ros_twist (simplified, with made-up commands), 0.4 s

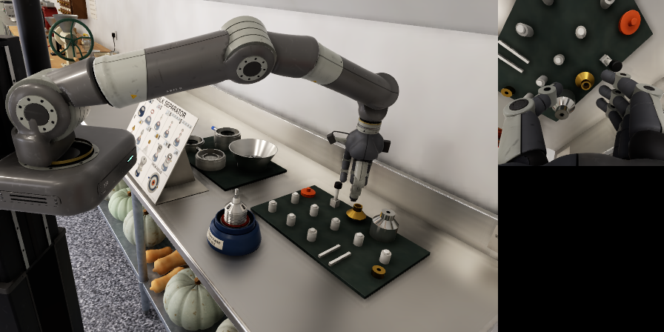R 740 307 134, 0 6 -100, 14 99 6, 67, tips 0 -46 176, 30 43 178, 0 44 178, -30 43 178. Base. Camera 489 -637 620, -6 90 -44, 99 9 6

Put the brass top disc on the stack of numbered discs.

twist: {linear: {x: 0.060, y: 0.028, z: -0.071}, angular: {x: 0.00, y: 0.00, z: 0.00}}
gripper: {position: 0.066}
thumb: {thumb_x: 0.000, thumb_y: 0.000, thumb_z: 0.000}
index: {index_x: 0.000, index_y: 0.000, index_z: 0.000}
middle: {middle_x: 0.000, middle_y: 0.000, middle_z: 0.000}
ring: {ring_x: 0.000, ring_y: 0.000, ring_z: 0.000}
cmd_vel: {linear: {x: 0.000, y: 0.000}, angular: {z: 0.000}}
